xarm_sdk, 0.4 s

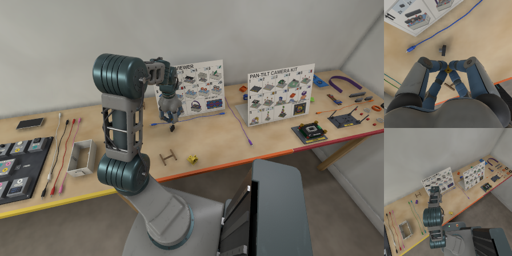R 219 -448 119, 0 0 -100, -69 72 0, 13, tips 0 -15 157, 16 0 157, 0 17 157, -16 0 157. Base. Head -74 50. Camera -39 89 752, 17 -62 -77, -96 -27 0
arm.set_servo_cartesian([218.7, -447.5, 118.9, -179.8, 0.1, -136.4])
arm.set_gripper_position(70)
arm.move_thumb(0.0, -15.4, 156.5)
arm.move_index(16.2, 0.0, 156.7)
arm.move_middle(0.0, 16.8, 156.6)
arm.move_ring(-15.9, 0.0, 156.8)
base.move(0.0, 0.0, 0.0)
head.move(-74.4, 50.3)

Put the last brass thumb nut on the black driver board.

arm.set_servo_cartesian([119.3, -420.8, 118.7, -180.1, -0.2, -142.0])
arm.set_gripper_position(0)
arm.move_thumb(0.0, -10.5, 154.1)
arm.move_index(8.4, 1.0, 152.8)
arm.move_middle(0.0, 9.0, 152.8)
arm.move_ring(-8.0, 1.0, 152.8)
base.move(0.3, 0.0, 0.0)
